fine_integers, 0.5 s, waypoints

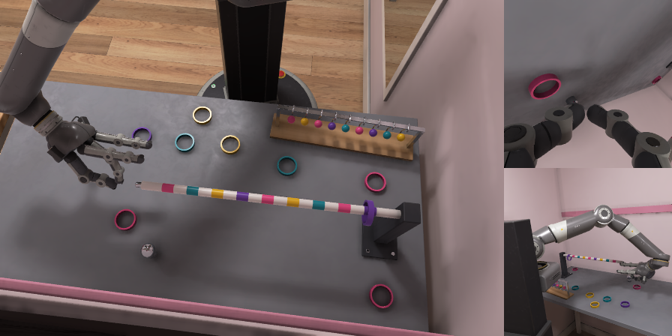R 489 -463 915, 57 51 -64, -11 82 56, 2, tips 0 -16 176, 30 124 158, 0 9 178, -30 124 158. Base. Camera 881 -191 1784, -37 7 -92, 20 98 0
48947,-46340,91490,1008,24021,7818,162,0,-1583,17583,3034,12364,15802,0,909,17823,-3034,12367,15799,0,0,0

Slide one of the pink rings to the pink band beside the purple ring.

50238,-47314,91403,-103,24650,5489,6553,0,-4614,17599,3034,12496,15705,0,4464,17821,-3034,12492,15708,1,0,-6
